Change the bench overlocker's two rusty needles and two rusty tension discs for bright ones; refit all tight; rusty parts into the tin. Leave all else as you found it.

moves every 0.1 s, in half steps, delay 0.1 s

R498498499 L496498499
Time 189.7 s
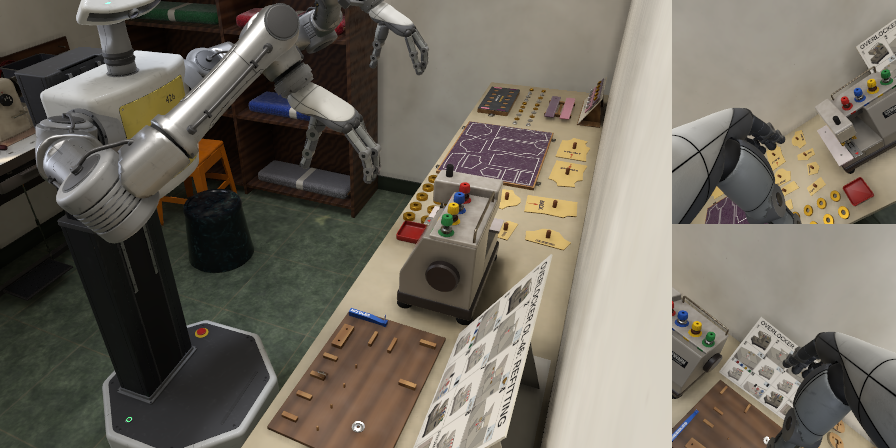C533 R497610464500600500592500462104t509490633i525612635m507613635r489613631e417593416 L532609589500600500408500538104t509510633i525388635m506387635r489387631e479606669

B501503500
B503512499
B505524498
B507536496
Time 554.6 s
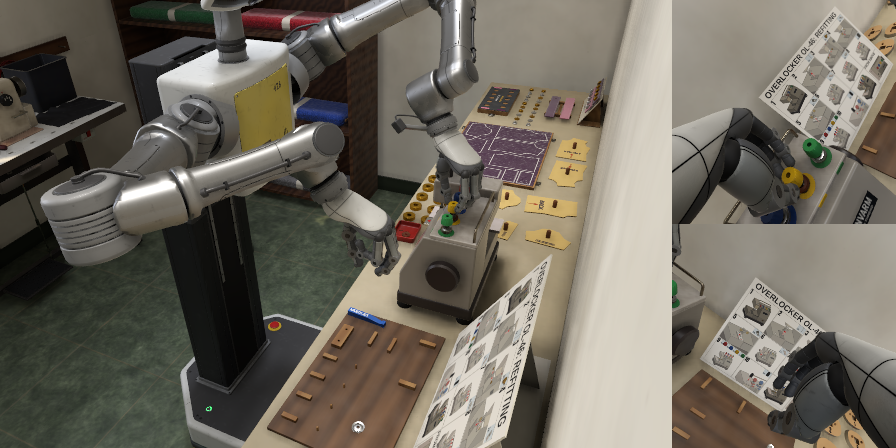C533 R509650447500600500590500457026t515530634i526572636m506571635r489543571e415595406 L556655503501600500440501580015t516466634i526432635m507437636r489457570e558563598

Lt500491498m499506497r500500497
L499498502500492500500t501489497i499504499m499507497r500500497
L499498502501456502500t501487497i499505499m499508497r500500497
L499498502501414502500t501487496r500500497
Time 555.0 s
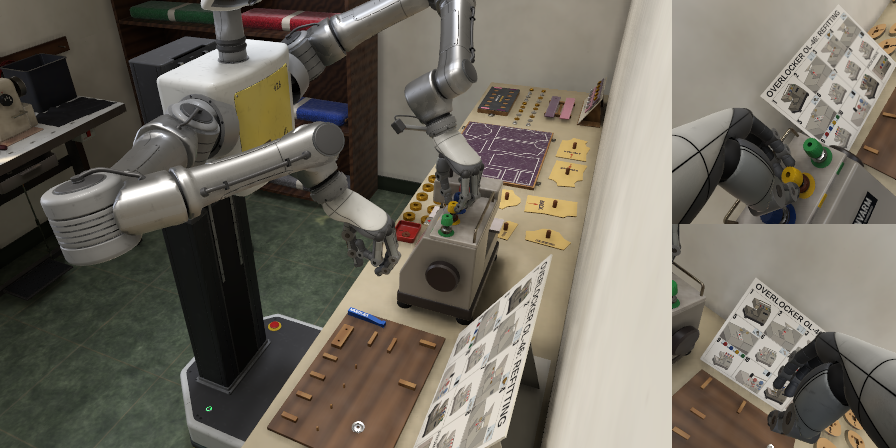C533 R509650447500600500590500457026t515530634i526572636m506571635r489543571e415595406 L556655503499600500430500572014t516465634i525432635m506439635r489456566e558562595

L498498501500394500500t501486496i499506498r500499497e467480395
L498498501501390498500t501484495i499507498m500507497r500499497
L500498500501390498500t501482494m500508496r500499497
L500498500501390498500t501481494i499507498r500499498
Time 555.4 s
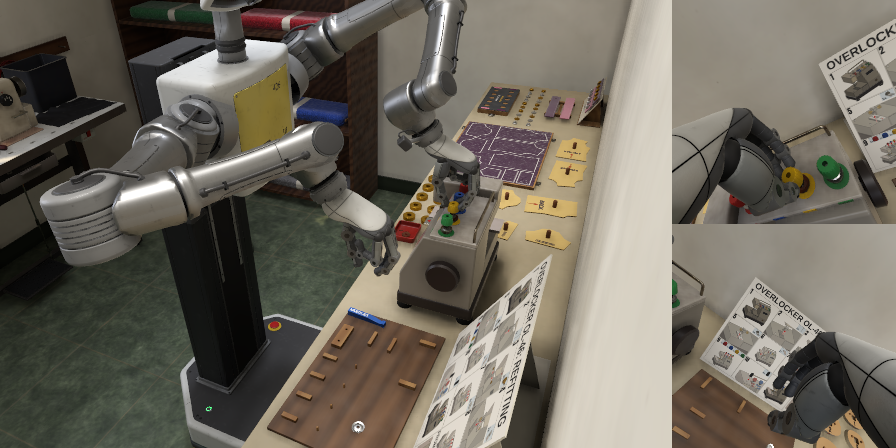C533 R508650447500600500590500457026t515530634i526572636m506571635r489543571e415595406 L556655503499600499400499500013t516466634i525434635m507439635r489455562e551559575

L500498500502388499500t501480493
L502498499502388499500t501480493r500498499
L502498501500390500500t501480493e488540439
L504498501499390498500t501480493
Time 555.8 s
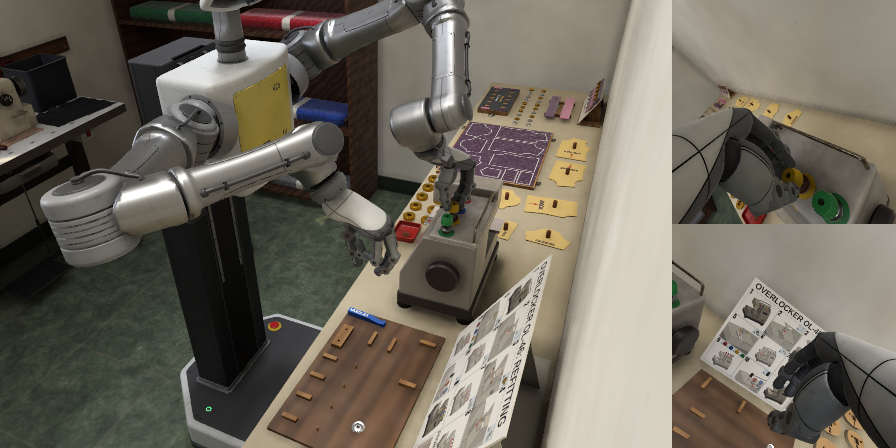C533 R509650447500600500590500457026t515530634i526572636m506571635r489543571e416595406 L555655503499600500432500426013t516466634i525434635m507439635r489454561e548566560

L504498501499390498500t501480494
L505498503500390500500t501480494e501542473
L505498505500390500500t500481493
L505498505499390498500t500480493e517540502
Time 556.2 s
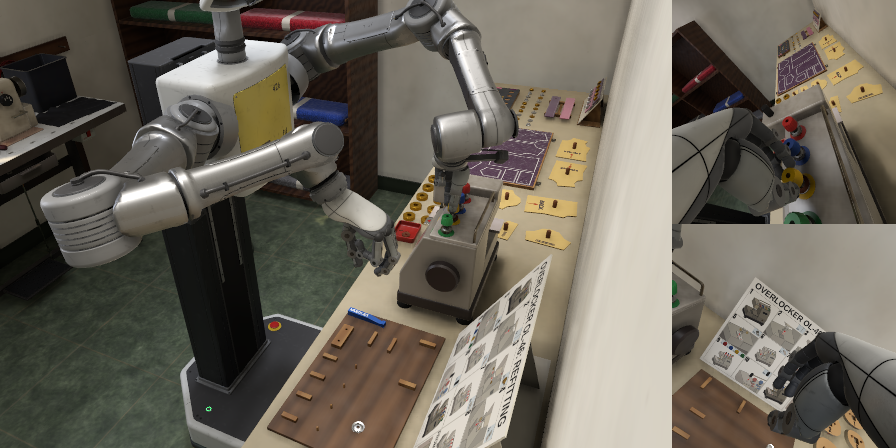C533 R508650447500600500590500457026t515530634i526572636m506571635r489543571e416595406 L555654502500600500507500400013t516466634i525434635m507439635r489453560e548575555

L505498505498390501500t500481493
L506498507498390501500t500481494
L506498509500390500500t500481494
L505498509500390500500t500481493
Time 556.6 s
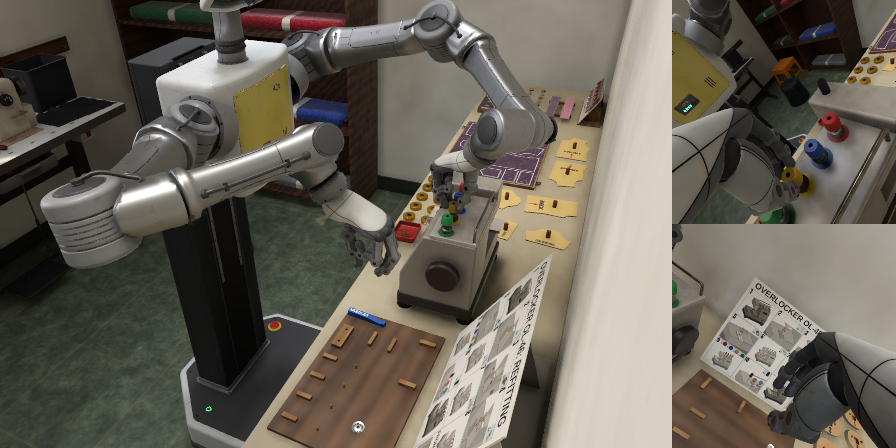C533 R509650447500600500590500457026t515530634i526572636m506571635r489543571e416595406 L555654502500600500578500437013t516465634i525433635m507439635r489453560e555582562

L505498509498390501500t500481493
L505498509498390501500t500481493
L503498510498388501500t500482494i499508497
L501498510498388501500t499482494
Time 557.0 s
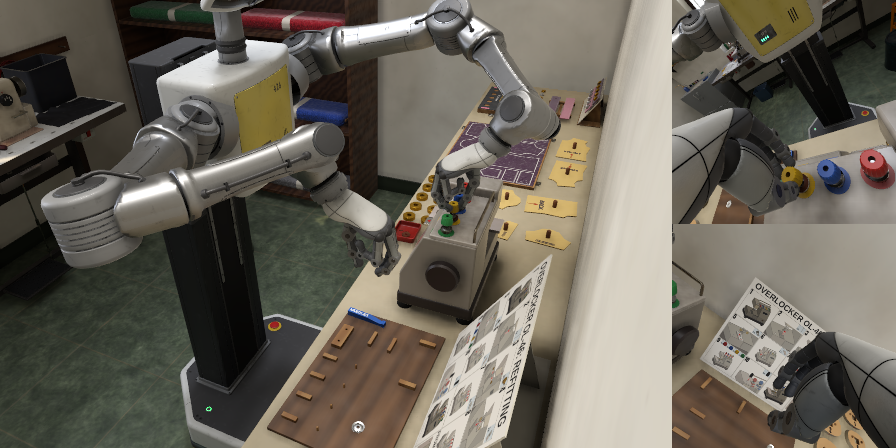C533 R509650447500600500590500457026t515530634i526572636m506571635r489543571e416595406 L556654502501600500599499514013t516465634i525433635m507438635r489453560e562581581

L501498510498390501500t499482494
L498498509498390501500t499482494e498458583
L498498509498390501500t499483494e485442566
L498498509498398501500t499483494
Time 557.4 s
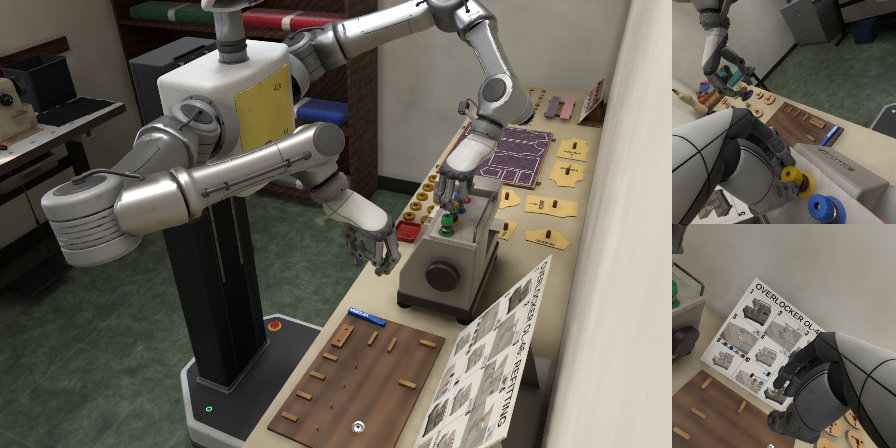C533 R509650447500600500590500457026t515530634i526572636m506571635r489543571e415595406 L556654502501600500558499582013t516464634i526433635m507438635r489453560e562571600

L498498507498434501500t499483494
Lt499483494
Lt499483494
Lt499483494
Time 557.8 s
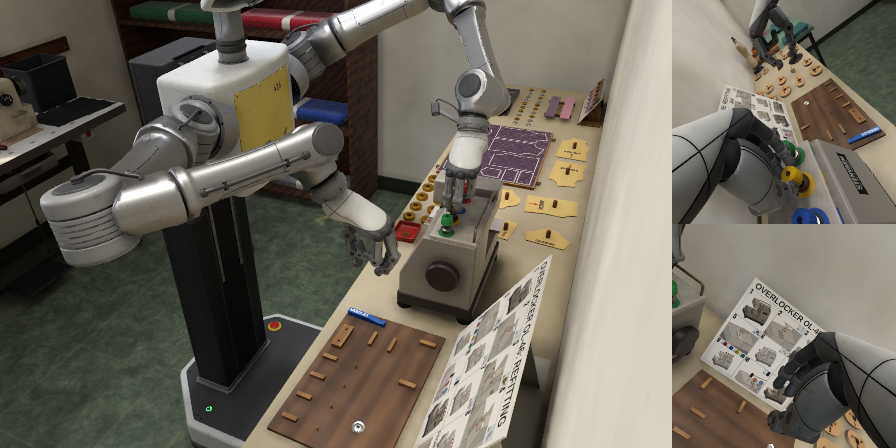C533 R509650447500600500590500457026t515530634i526572636m506571635r489543571e415595406 L556654502500600500532500595013t516464633i526432635m507438635r489453560e559564602

L495496505t498483494
L495488505t498483494
L495480505t498483494
L497476505t498483494
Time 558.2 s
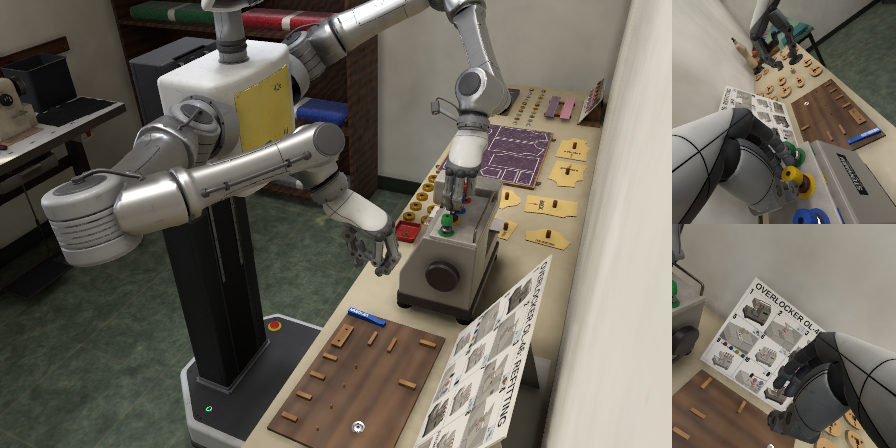C533 R509650447500600500590500457026t515530634i526572636m506571635r489543571e415595406 L556652502500600500532500595013t516464633i526433635m507438635r489453560e559563603

L499476504t498486496i499508498m500507498
L501484502t497489497i499506498m500506498
Lt497489497
Lt497488496
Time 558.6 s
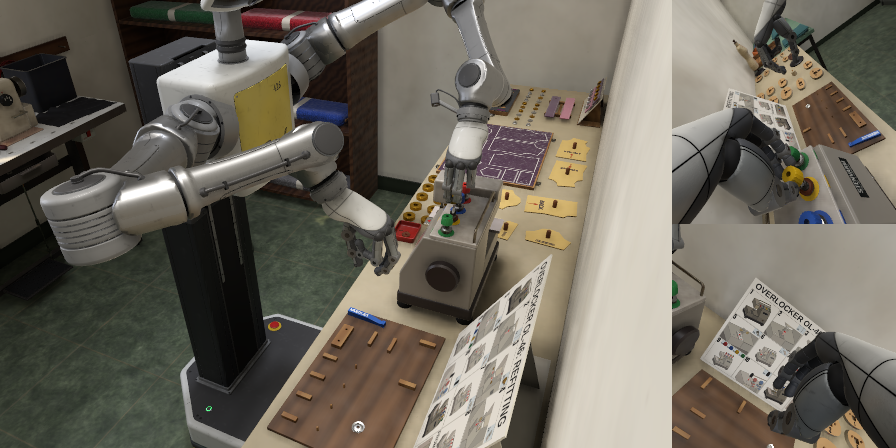C533 R509650447500600500590500457026t515530634i526572636m506571635r489543571e415595406 L556649503500600500532500595014t516465634i526433635m507438636r489453560e558561603

Lt497488496
Lt497488496
Lt497488496
Lt497488496
L497498503t497488496
Lt497488497
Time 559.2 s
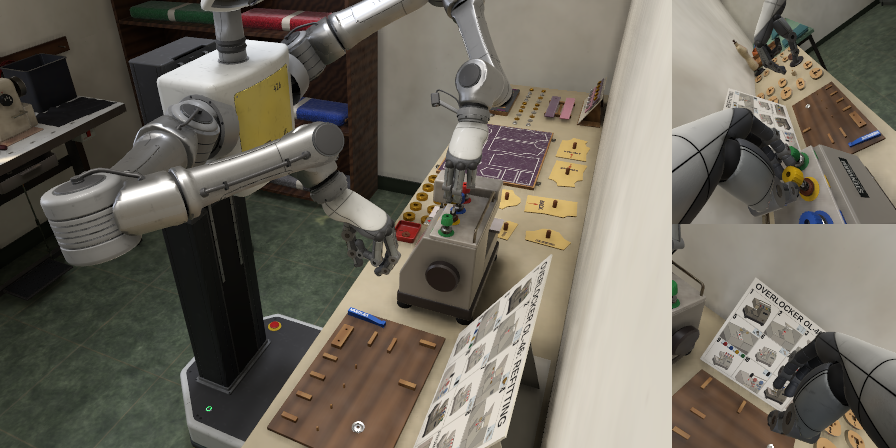C533 R509650447500600500590500457026t515530634i526572636m506571635r489543571e415595406 L556649503500600500532500595013t516465634i526433635m507438636r489453560e558561603

L499498502t497488497
Lt497488497
Lt497488496
L499486504t497488496
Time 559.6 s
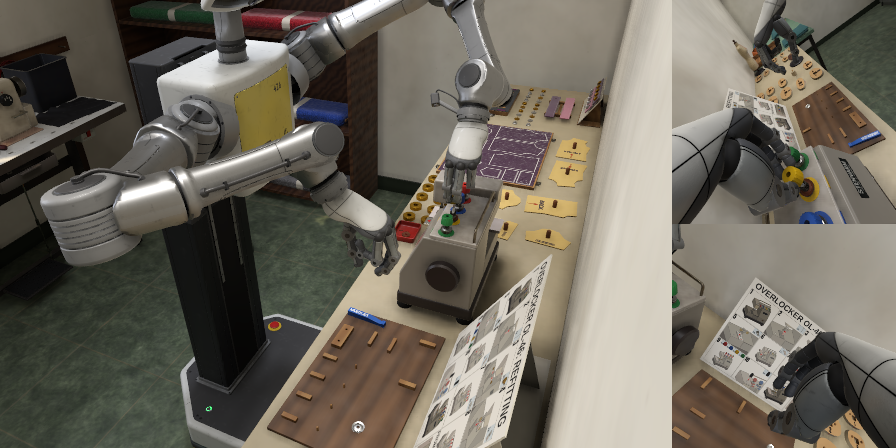C533 R509650447500600500590500457026t515530634i526572636m506571635r489543571e415595406 L556649502500600500532500595014t516465634i526433635m507438636r489453560e558561603

L500462506t497488496
L509454525t497488496
L523466554t497488496
R509498516 L537482581t497488496
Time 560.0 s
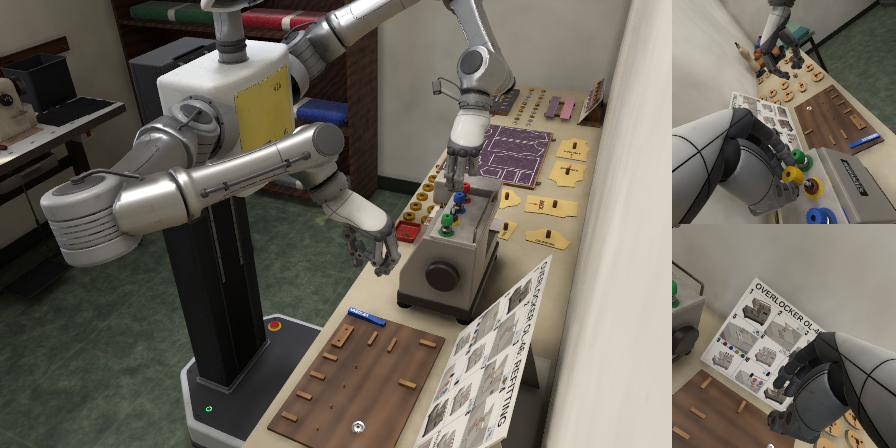C533 R508650447500600500590500457026t515530634i526572636m506571635r489543571e415595406 L558642508501600500532500595013t516465634i526433635m507438636r489453560e556558610

R529496538 L545492598t497488497
R547496558 L549498605t497486496i499507498
R556498568 L549500605t498484495m499507497
R557498572 L547498603t498482494i498508498m499508496
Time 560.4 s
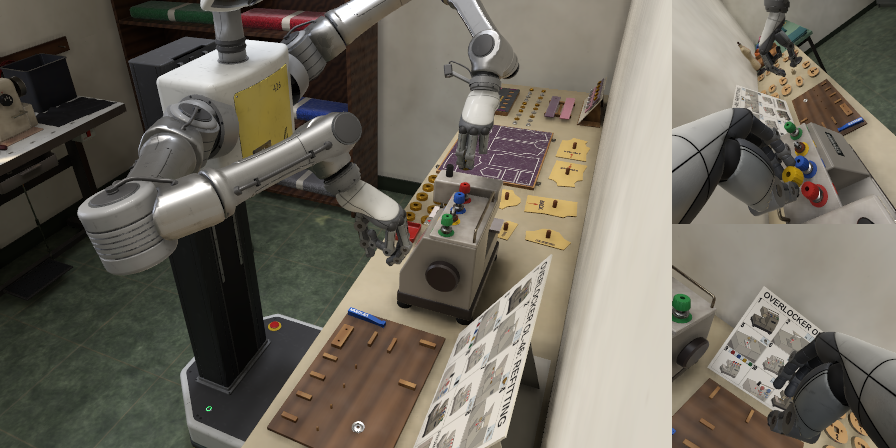C533 R518649457500600500590500457026t515530634i526572636m506571635r489543571e433600406 L568641529500600499532501595013t516465634i526433635m507438636r489453560e554561629

R555496572 L547498603t498482494
R555496574 L545498604t498482494i498510497m500509496
R557496573 L545498604t498482494e485532568
R557496572 L547498603t498482494
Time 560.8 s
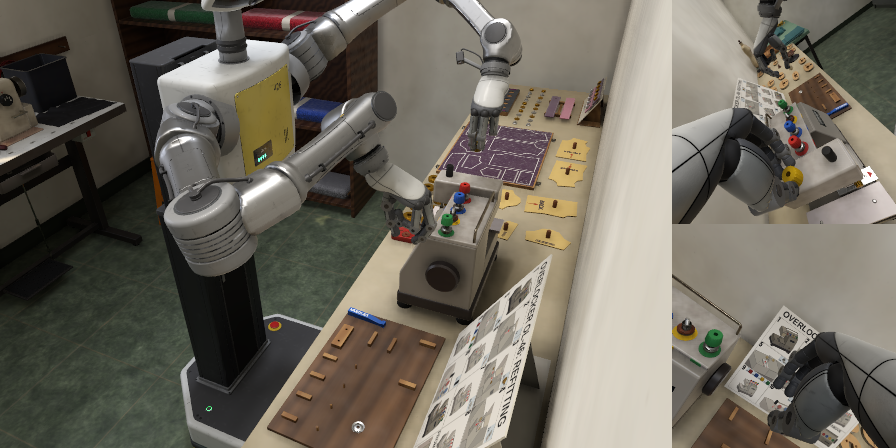C533 R530649473500600500590501457026t515530634i526572636m506571635r489543571e458604412 L579641551501600499532501595013t516465634i526433635m507439635r489453560e550566646

R557496572 L549498603t498482494
R555498572 L544498594t498482494
R556496570 L536496579t498482494
R556496568 L523496554t498482494
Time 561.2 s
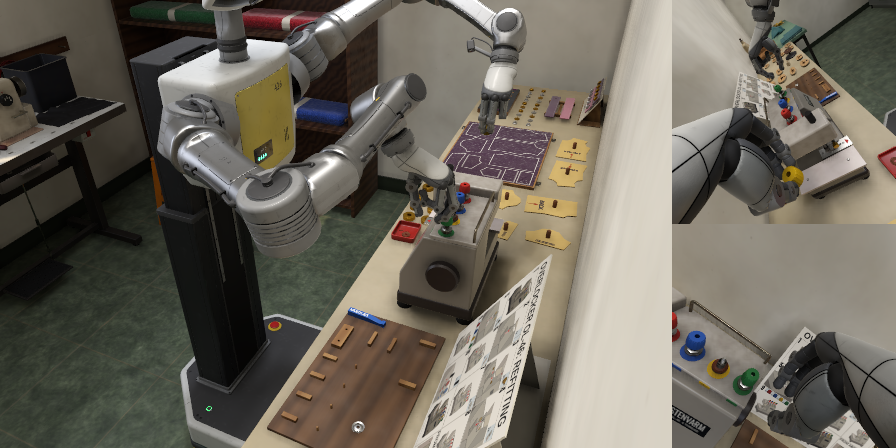C533 R543649488499600500590501457026t515530634i526572636m506571635r489543571e479604423 L588641571500600499532501595013t516465634i526433635m507439635r489453560e545571658

R556496570 L508496523t498482494
R547502560 Lt497485495i499508497m499507497
R532508543 L497498497t497488496i499506498m499506498
R519510526 Lt497488496
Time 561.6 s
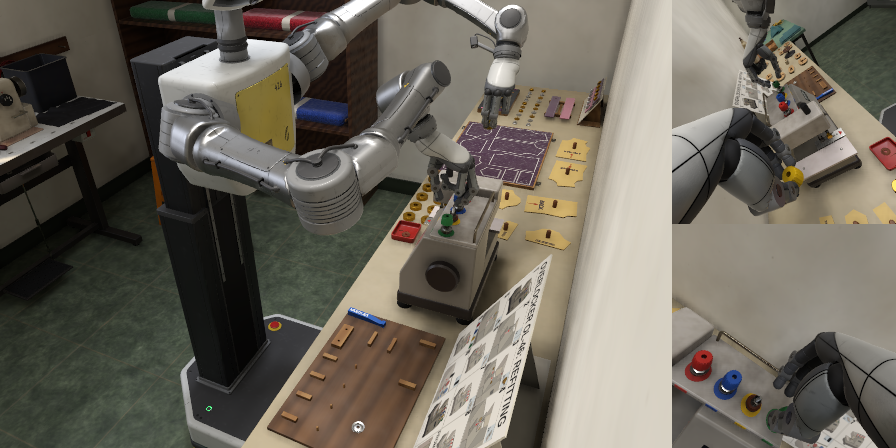C533 R554649501499600500590501457026t515530634i526572636m506571635r489543571e492604434 L590641574500600500532500595013t516465634i526433635m507439636r489453560e545571659

Lt497488496
Lt497487496
R496498499 Lt497487496
Lt497487496
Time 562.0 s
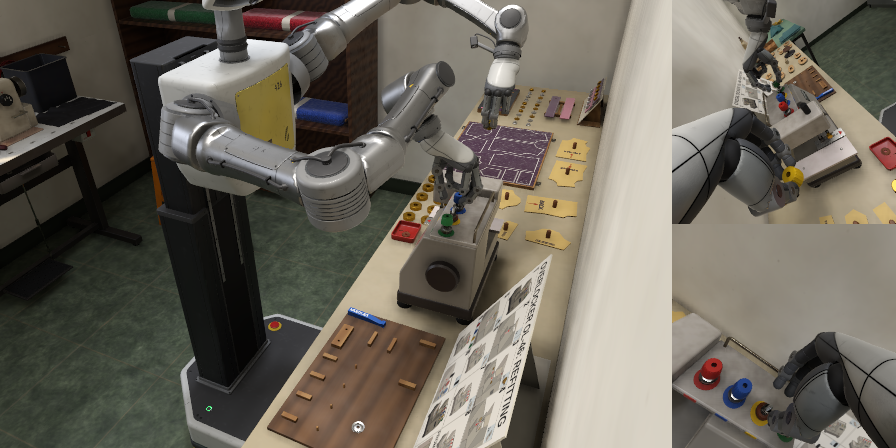C533 R555650503500600500590500457026t515530634i526572636m506571635r489543571e493605436 L590641574500600500532500595013t516465634i526433635m507439636r489453560e545571659

Lt497487496
L498498499t497487496
R496498495 L496498495t496487496
Lt496487496
Lt496487496
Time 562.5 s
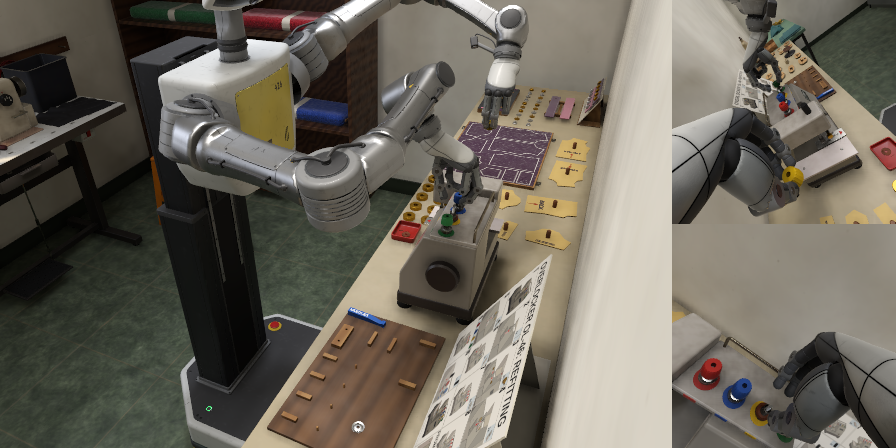C533 R556650502500600500590500457026t515530634i526572636m506571635r489543571e493605435 L590641574500600500532500595013t516465634i526433635m507439636r489453560e545571658

Lt496487496
Lt496487496
R496502499 Lt496487496
R496518499 Lt496487496
R498536499 Lt496487496
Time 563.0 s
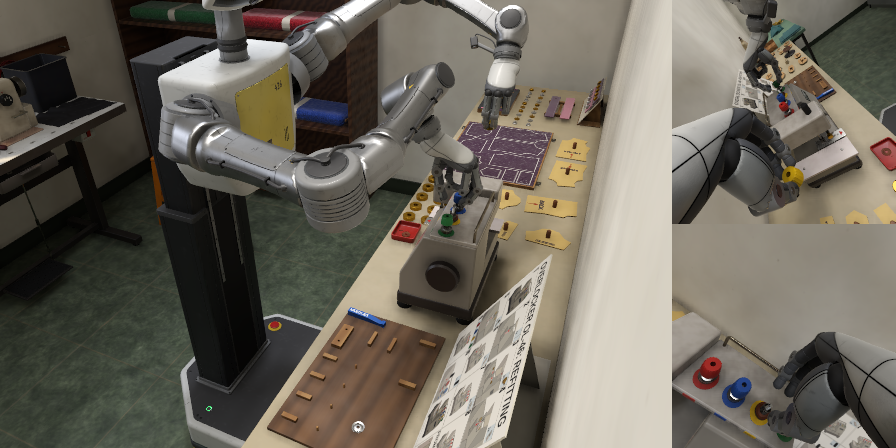C533 R555652502500600500590500457026t515530634i526572636m506571635r489543571e493606435 L590641574500600500532500595013t516465634i526433635m507439636r489453560e545571658

R498540499 Lt496487496
R498536499 Lt496487496
R498520499 Lt496487496
Lt496487496
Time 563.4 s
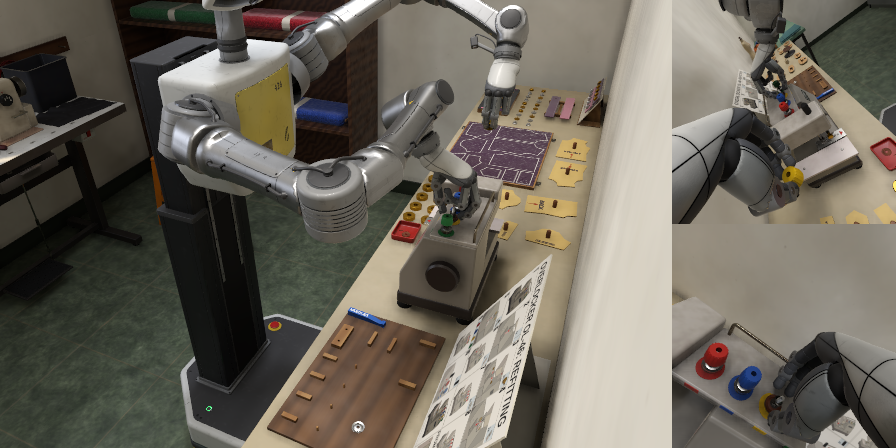C533 R556659502500600500590500457026t515530634i526572636m506571635r489543571e493610435 L590641574500600500532500595013t516465634i526433635m507439636r489453560e545571658

Lt496487496
Lt496487496
Rt500501500i500498500m500499500 Lt496487496
Rt501505500i500495500m500495500 Lt496487496
Ri500494500 Lt496487496
Ri500494500m500495500 Lt496488496
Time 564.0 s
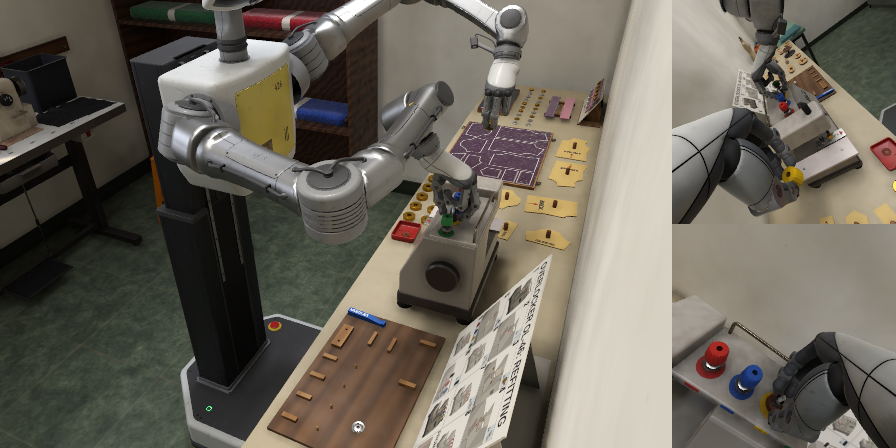C533 R555659502500600500590500457018t516533634i526568636m506568635r489543571e493610435 L590641574500600500532500595013t516465634i526433635m507439636r489453560e545571658

Rt501504500i500494500m500495500 Lt496488496
Ri500494500m500495500 Lt496488496
Rt501503500i500494500m500495500 Lt496487496
Rt501504500i499494500m500495500 Lt496487496
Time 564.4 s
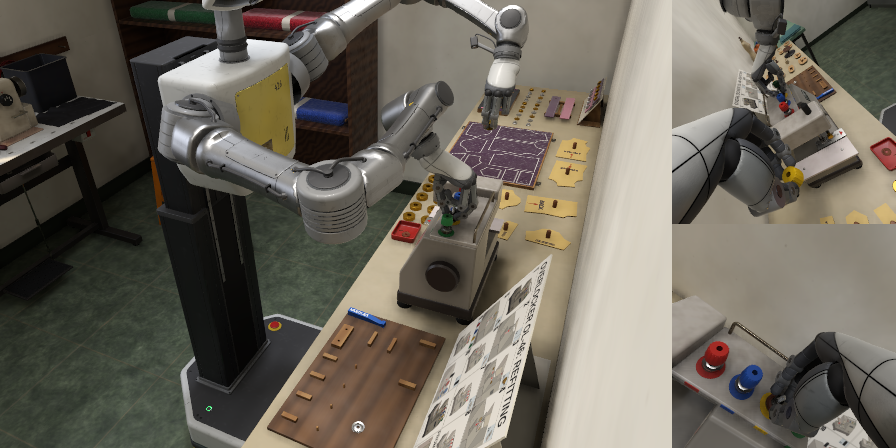C533 R555659502500600500590500457009t516537634i526561636m506562635r489543571e493610435 L590641574500600500532500595013t516465634i526433635m507439636r489453560e545571658

Rt500502500i499497500m500495500 Lt496487496
Rt500499500i499499499m501495500 Lt496487496i498507498
Rt500503499i499496498m500499499 Lt496488496
Rt501509497i499493498m500498498r500500498 Lt496488496
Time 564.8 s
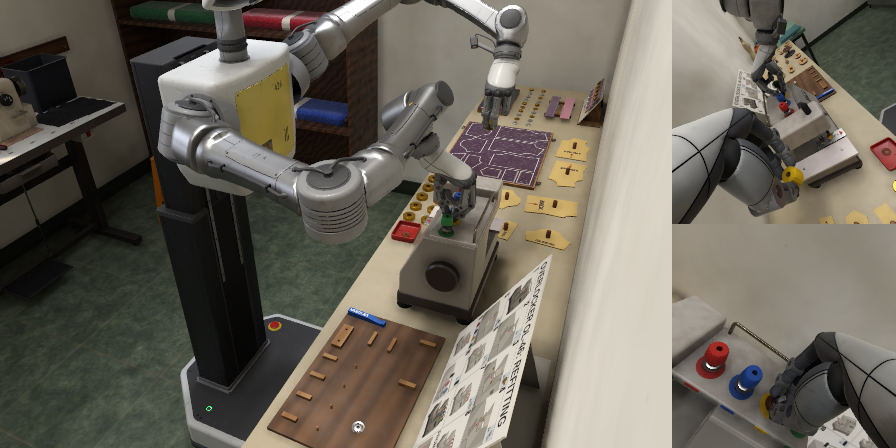C533 R556659502500600500590500457007t516536634i526560636m507558636r489543571e493610435 L590641574500600500532500595013t516465634i525433635m507439636r489453560e545571658

Rt501513497i499492498m499498498r500500497 Lt496487496
Rt501512497m500497498r500500497 Lt495487496
Rt501510497r500500497 Lt495487496
Rt501509497r500500497 Lt495487496
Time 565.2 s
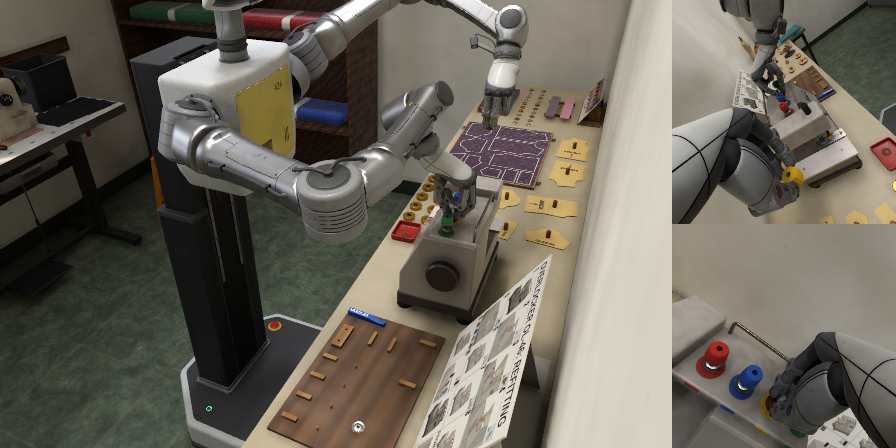C533 R555659502500600500590500457003t517539634i527559636m507558635r489544568e493610435 L590641574500600500532500595013t516466634i525433635m507439636r489453560e545571658

Rt501510497i498492497m500496498r500500497 Lt495487496
Rt501510497r500500497 Lt495487496
Rt501510496r500501497 Lt495487496
R496484499t501511496r500501497 Lt495487496
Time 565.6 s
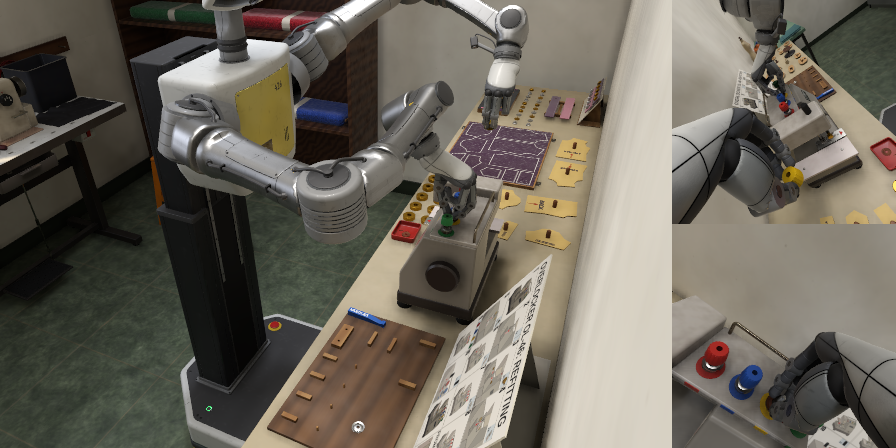C533 R555659502500600500590500457003t517539634i527558636m507558635r489544564e493610435 L590641574500600500532500595013t516466634i525433635m507439636r489453560e545571658

R496468499t501511496r500501497 Lt495487496
R498456501t501511497e503482503 Lt495487496
R501454504t501511497i497492497r500501498e506484507 Lt495487496
R514468527t501512497 Lt495487496
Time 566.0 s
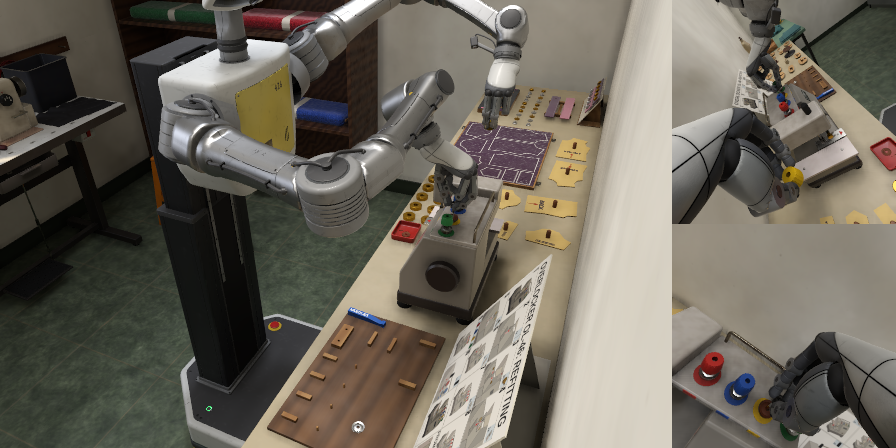C533 R556651503500600500590500457003t517539634i527558636m507558635r489545561e493606436 L590641574500600500532500595013t516466634i525433635m507439636r489453560e545571658

R532484556t501512496m499495498r500502499 Lt495487496
R544496571t501512496 Lt495487496
R548500576t501513496i498491497 Lt495487496
R546500577t501513496 Lt495487496
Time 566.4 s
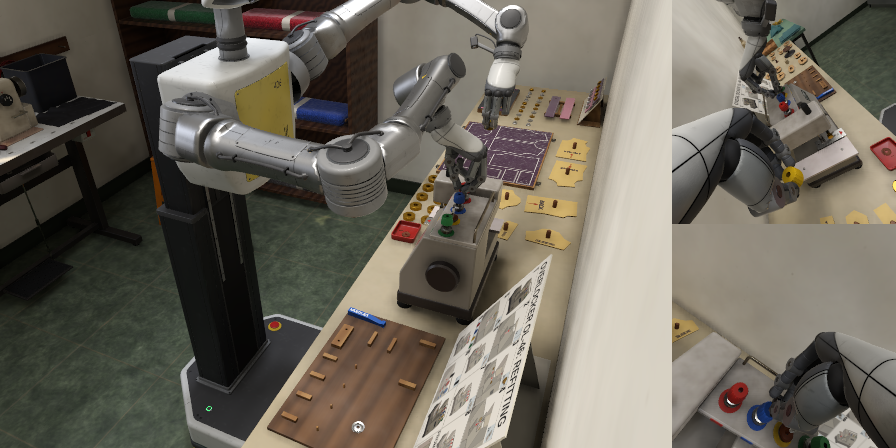C533 R565650517499600500590501457002t517540634i526558636m506558635r489547560e504604449 L590641574500600500532500595013t516466634i525433635m507439636r489453560e545571658

R543500575t501513496e544508579 Lt495487496
R542500569t501513496m500494498 Lt495487496
R538504562t501513496m500494497 Lt495487496
R524512543t501513496 Lt495487496
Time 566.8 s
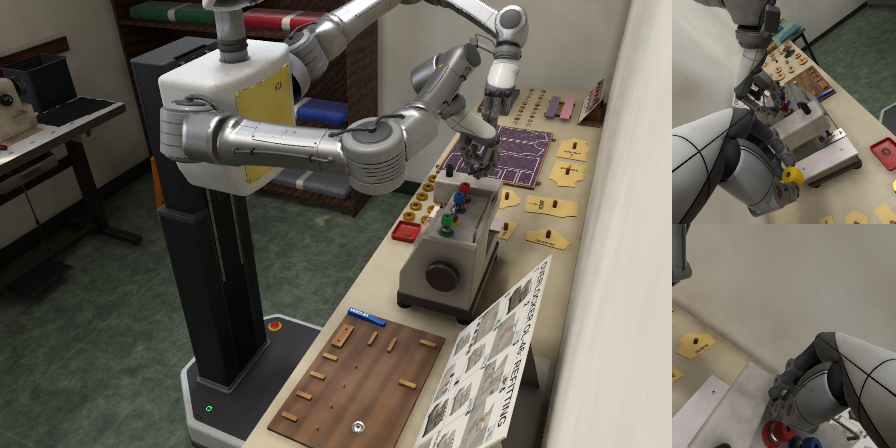C533 R575651532499600500590501457001t517541634i527557636m506558635r489547560e512604465 L590641574500600500532500595013t516466634i525433635m507439636r489453560e545571658

R510520522t501513496 Lt495487496
R504524505t501511496m500495497 Lt495487496
R499524498t501508497i498494498m500496498 Lt495487496
R495516497t501509497 Lt495487496
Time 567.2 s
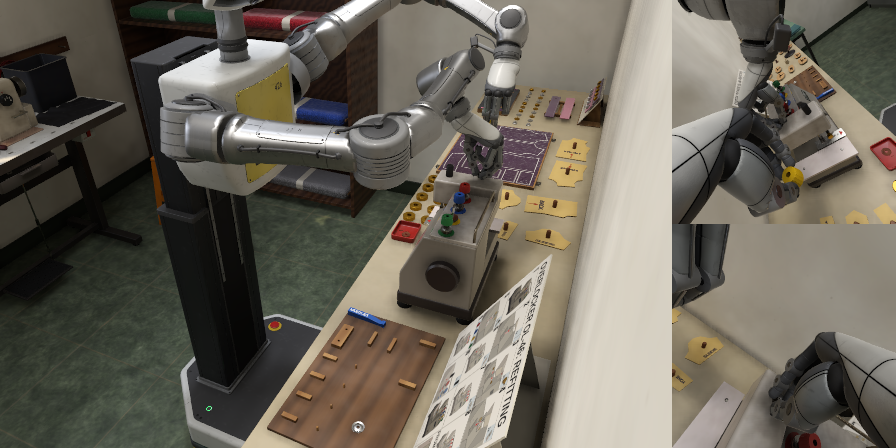C533 R577656535500600500590500457001t517540634i527557636m506558635r489547560e513607468 L590641574500600500532500595013t516466634i525433635m507439636r489453560e545571658

R496506499t501509497 Lt495487496
Rt501509497 Lt495487496
Lt495487496
Rt501509497 Lt495487496
Rt500505498i498497498m500499499r500499502 Lt495487496
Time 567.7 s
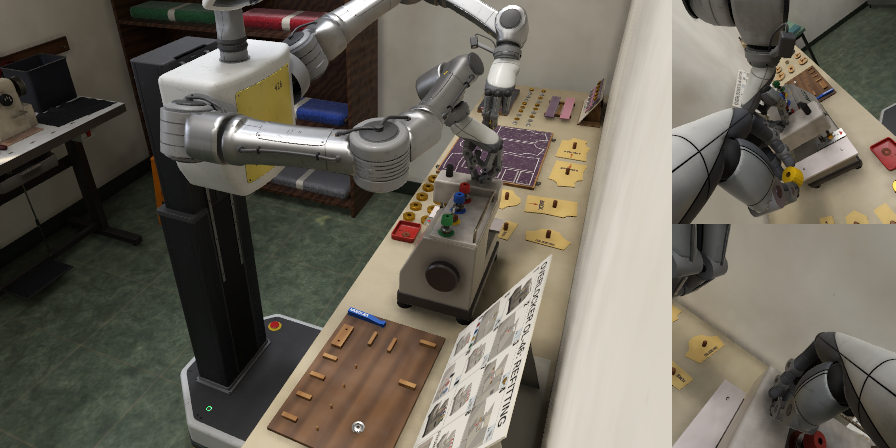C533 R577657535500600500590500457002t517540634i527557636m506558635r489547560e513607468 L590641574500600500532500595013t516466634i525433635m507439636r489453560e545571658

Rt499498500i501507500m501506500r500499505 Lt495487496
Rt499493500i500512500m501510500r500496508 Lt495487496
Rt499492501i500512500m501511501r500497508 Lt495487496
Ri498507500r500498506 Lt495487496
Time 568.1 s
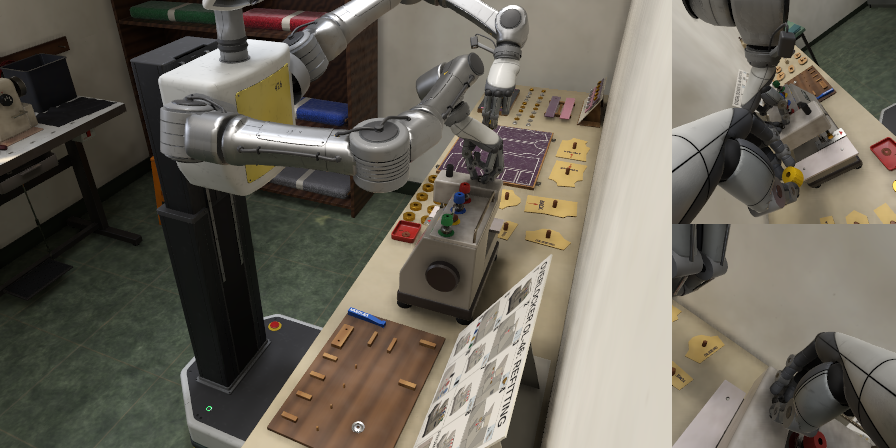C533 R577657535500600500590500457017t516535634i527567636m507567635r489543568e513607468 L590641574500600500532500595013t516466634i525433635m507439636r489453560e545571658

Rm500503500 Lt495487496
Rt500499500 Lt495487496
Lt495487496
Lt495487496
Ri500499500 Lt495487496
Lt495487496
Lt495487496
R498496499t500499500i500501500 Lt495487496
R498480499t499495500i500505500m500504501 Lt495487496
